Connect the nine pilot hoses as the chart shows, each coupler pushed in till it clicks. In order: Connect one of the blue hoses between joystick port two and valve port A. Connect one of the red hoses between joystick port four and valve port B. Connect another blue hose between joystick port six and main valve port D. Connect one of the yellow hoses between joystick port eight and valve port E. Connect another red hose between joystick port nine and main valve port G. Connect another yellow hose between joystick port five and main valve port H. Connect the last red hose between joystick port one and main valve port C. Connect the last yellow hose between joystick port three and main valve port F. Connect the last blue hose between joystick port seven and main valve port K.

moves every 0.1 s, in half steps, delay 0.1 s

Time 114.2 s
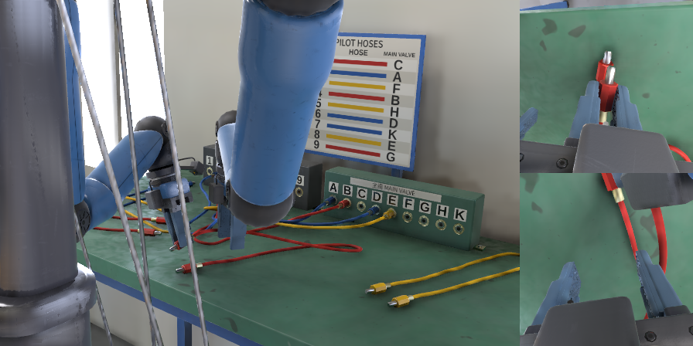C514 R487602529498600499458500591060e502552452 L464604528528595484443529577017e424569464

hold
L494496509503498500500
L485494523504498499500
L470492541507498500500
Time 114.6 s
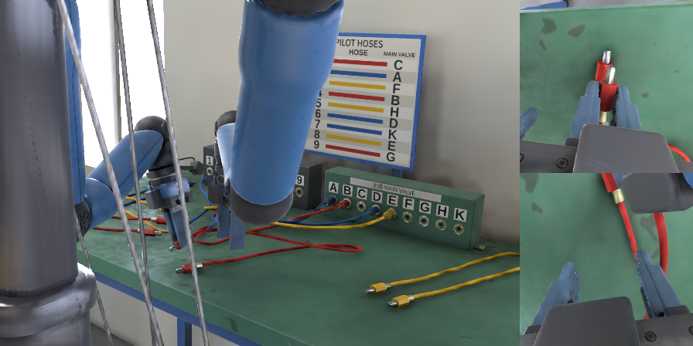C514 R487602529498600499458500591060e502552452 L463604530528595486443528577017e424569465

L461490555511498502500
L459488559511498502500
L465490550508498501500
L478494531507500503500
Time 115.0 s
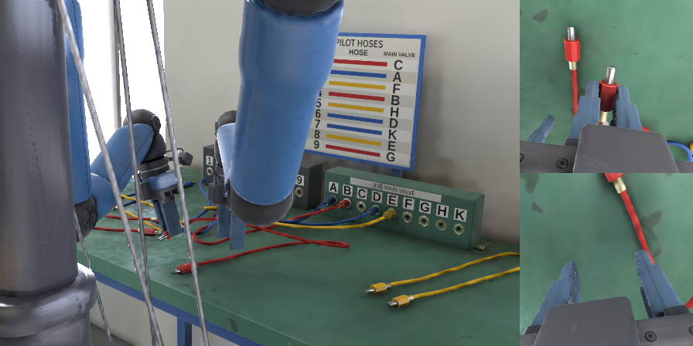C514 R487602529498600499458500591060e502552452 L455602541528596493442523578017e425568471

L489496515
hold
hold
hold
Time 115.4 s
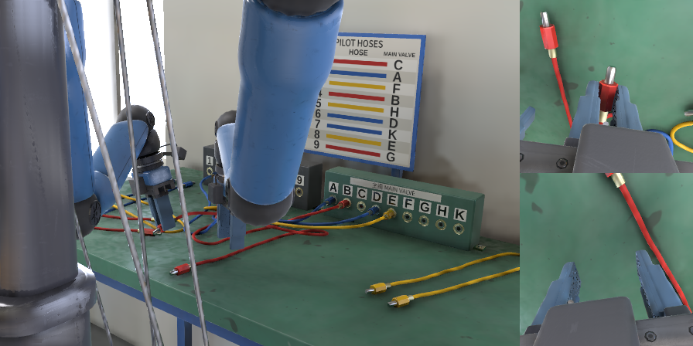C514 R487602529498600499458500591060e502552452 L452601545526596495442520579017e425568472

hold
R500500500500500500474
R493502497500496500500
R485504496500492503500
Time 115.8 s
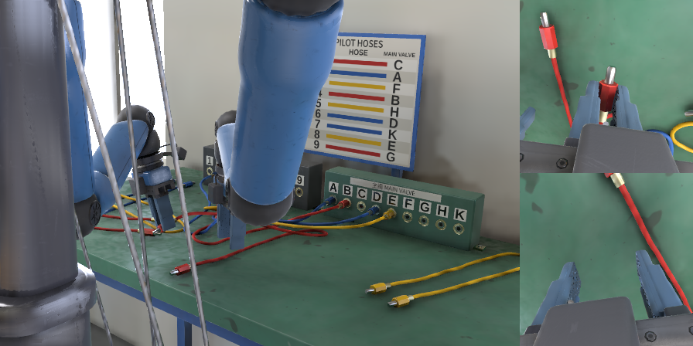C514 R487602529498600499458500591060e502552452 L452601545526596495442520579017e425568472

R468508493499486506500
R454510491497480507500
R446514490494476509500
R439516487493472510500
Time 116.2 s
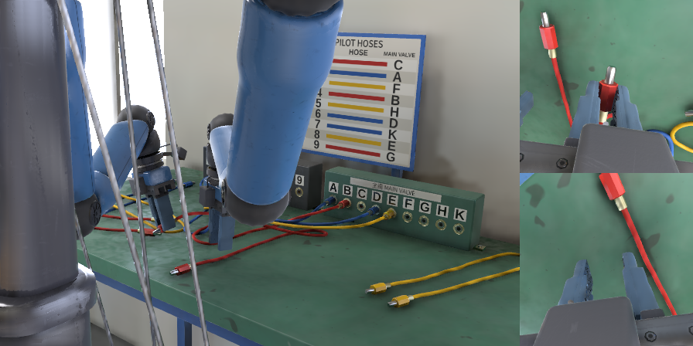C514 R479604528494600496447500585034e499552452 L452601544526596495441520579017e425568472

R441518486494472509500
R446520487493474507500
R460524489495480506500
R471528494498486504500
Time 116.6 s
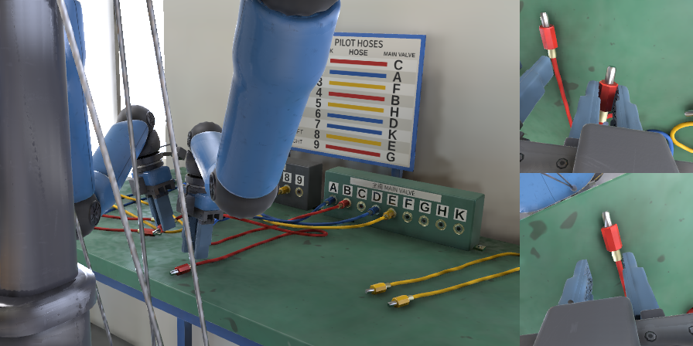C514 R467609525489599489431500572034e495549455 L452601544526596495441520579017e425568472

R486530498
R497528500
R500522500
R500514500
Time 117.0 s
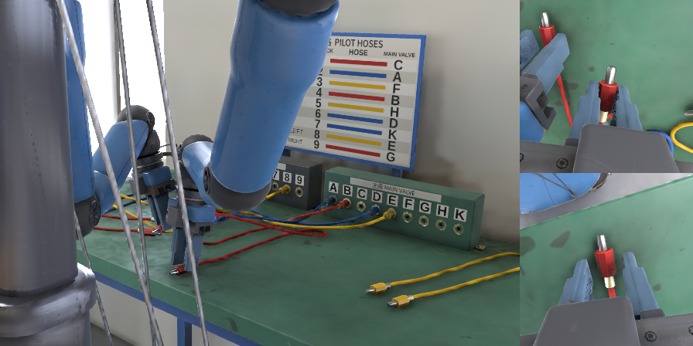C514 R464616524488599488428500569034e494548455 L452601545526596495442520579017e425568472

R500506500
hold
R500500500500500500466
hold
R500502500
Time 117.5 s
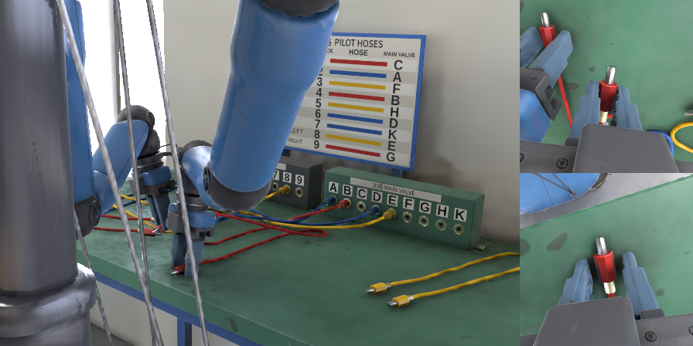C514 R464617524488599488428500569034e494548456 L452601544526596495442520579017e425568472

hold
hold
hold
hold
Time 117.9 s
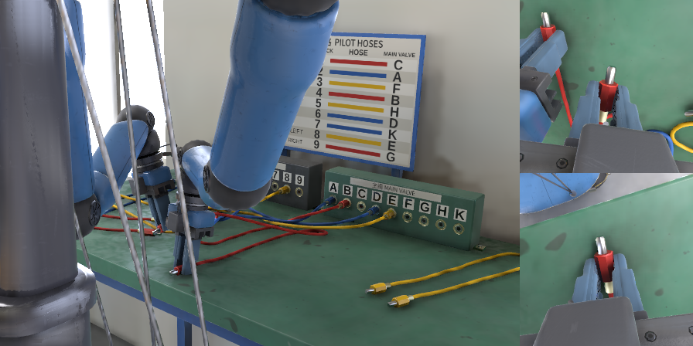C514 R464617525488599488428500569016e494548456 L452601544526596495442520579017e425568472

hold
R504502502
R509500506 L501498502502502499500
R516496516 L506494505504510499500
R522490521 L511490509508520501500
R524474523 L520484515515536504500
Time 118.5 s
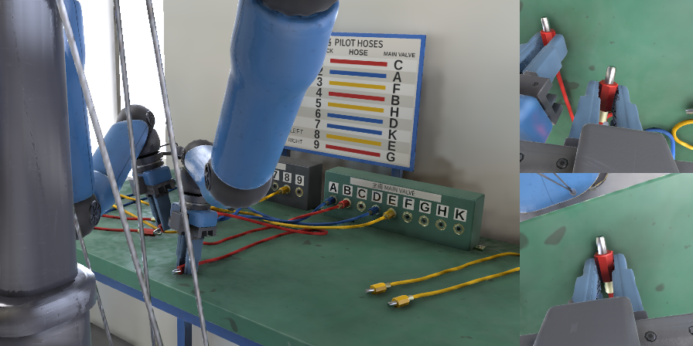C514 R466616527488599488428500569016e495546458 L453600545526596496446518582017e425568473

R522456516500504500500 L528478522521550505500
R526442509500516500500 L533474526525560507500
R534440500500528500500 L534472527524566510500
R549448497500544500500 L534470527527566513500
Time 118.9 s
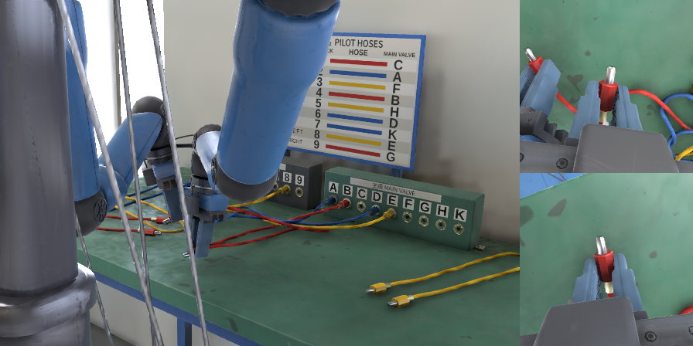C514 R472606530487599489434500575016e498547458 L459596550521598502483502598017e428567479

R563460495498558501500 L534472527525566514500
R570466494498566501500 L534472527524568517500
R575470495500568500500 L533472528521570519500
R577470494500568500500 L533472528520570520500
